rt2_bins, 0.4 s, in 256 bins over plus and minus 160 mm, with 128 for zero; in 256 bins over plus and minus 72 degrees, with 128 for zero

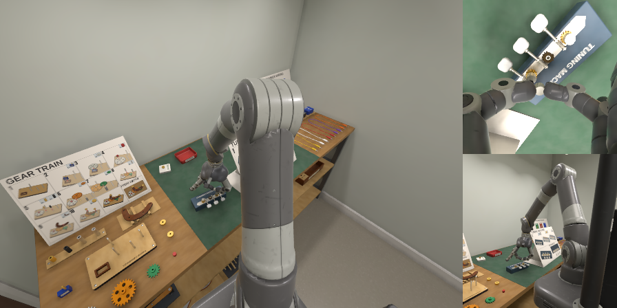R 528 -118 68, 6 5 -100, 78 62 8, 8, tips 0 -17 158, 30 102 174, 0 14 160, -30 94 177. Base. Camera 12 112 766, 65 -40 -65, -53 -85 0

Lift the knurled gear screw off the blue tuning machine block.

0 134 106 121 129 126 100 255 128 128 128 128 128 128 128 128 128 128 128 128 128 128 128
